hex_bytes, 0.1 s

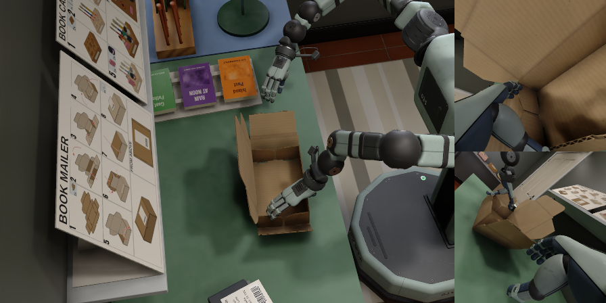R 46 1545 1234, -19 91 -38, -43 -42 -80, 56, tips 12 5 105, 18 73 105, 4 74 105, -10 74 102. L 75 1592 870, -5 100 -2, 91 5 41, 81, tips 13 31 89, 18 -110 90, 3 -111 90, -10 -111 87. Base. Camera 1653, -6 83 55, 100 7 0

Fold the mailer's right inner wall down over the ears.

8368578957A68087C34C5800800800800800800800800800800800800800800800800800800000800800800800800800800800800800800800800800800
